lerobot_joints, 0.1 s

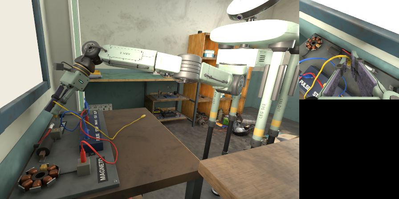R joints -10 104 95 52 111 75 -64, 1017 -138 120, 61 20 -77, 32 -95 1, 10. Torso joints 619. Base. Camera 1020 451 310, -53 -80 -27, -84 54 5
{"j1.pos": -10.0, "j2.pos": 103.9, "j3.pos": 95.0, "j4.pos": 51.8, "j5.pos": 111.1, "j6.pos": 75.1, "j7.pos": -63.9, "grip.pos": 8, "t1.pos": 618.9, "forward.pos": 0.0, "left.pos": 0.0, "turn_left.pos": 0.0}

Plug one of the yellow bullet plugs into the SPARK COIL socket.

{"j1.pos": -10.3, "j2.pos": 102.9, "j3.pos": 95.7, "j4.pos": 52.2, "j5.pos": 111.9, "j6.pos": 73.9, "j7.pos": -64.8, "grip.pos": 0, "t1.pos": 619.0, "forward.pos": 0.1, "left.pos": 0.0, "turn_left.pos": 0.0}
